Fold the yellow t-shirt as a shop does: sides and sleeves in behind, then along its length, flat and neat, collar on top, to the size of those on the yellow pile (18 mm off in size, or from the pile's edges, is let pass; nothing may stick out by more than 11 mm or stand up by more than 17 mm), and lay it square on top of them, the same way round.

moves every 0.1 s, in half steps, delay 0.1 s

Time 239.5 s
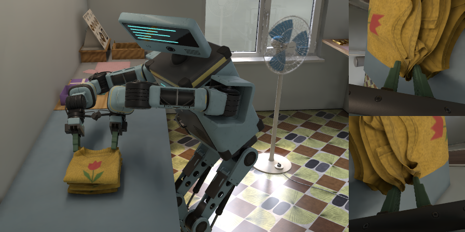C524 R401692597509572431503431428025e408656712 L439692603497572430492569572025e469622576

R500498498 L500498496
hold
hold
R500500500
hold
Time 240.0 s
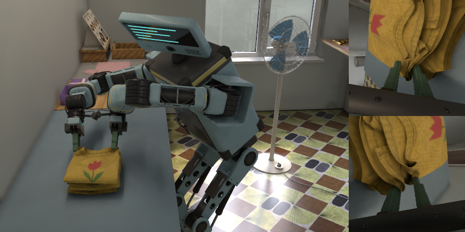C524 R401692597509572431503431428025e408656712 L439691602497572430492569572025e469620577

hold
R500500502 L500500502
R500500504 L500500504e498512496
R500500510 L500500510e498514500
R498500514502500500500 L498500512502500500500e498510502
R498500518 L498500516502502502500e498512502
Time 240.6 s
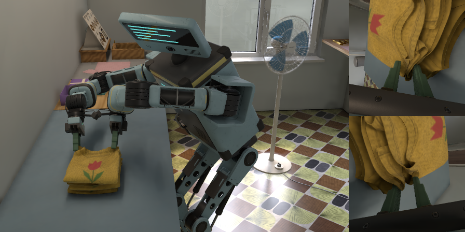C524 R401692598509572431503431428025e408656713 L439691603497572430492569572025e469622577

R500500518502500500500 L500502518502502502500e498514502
R500500520504500500500 L500500520504500500500
R499500522506500500500 L498500518506500500500
R499500522508500500500 L498498518508500500500
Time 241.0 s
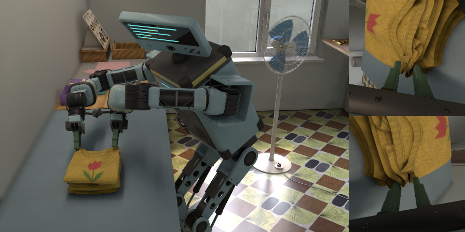C524 R401692603509574433503433426025e409655716 L439691607496573432492567574025e469624578

R498496518508500502500 L498496518508500500500e500508496
R498494514510500502500 L498496512510500502500e502502490
R498494510514500502500 L498494506514500502500e504490486
R498490504514500502500 L500490504516500502500
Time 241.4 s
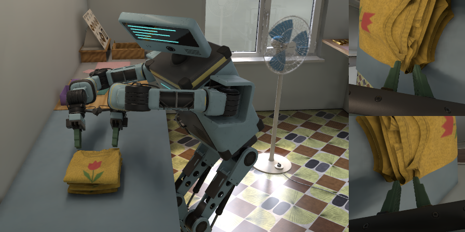C524 R401691606508578438503438422025e408653717 L438690610495578438492562578025e469625577

R500492504516500500500 L502492504516502500500e508480480
R500488502516500500500 L500490504514502500500e508476482
R500486502516498502500e496488486 L500486502514500500500e510476482
R500488502516498502500e493482478 L500486502516500500500e509484476
